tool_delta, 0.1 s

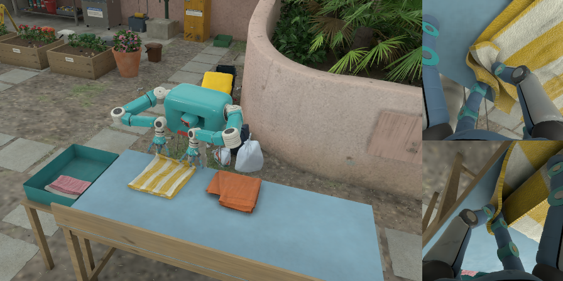R -284 1251 1762, -6 98 -19, -34 -20 -92, 0, tips 0 -4 124, 76 0 122, 0 4 127, -75 0 122. L -62 1257 1659, -8 98 -19, -33 -21 -92, 4, tips 0 7 125, 75 0 122, 0 -10 124, -78 0 121. Base. Camera 2095, 3 54 84, 100 -5 0

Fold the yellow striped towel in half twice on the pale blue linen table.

R499491511495500500500t500526480i500500500m500459467r500500500 L501493508496501500496t500473480i500500500m500535470r500500500 B500500500
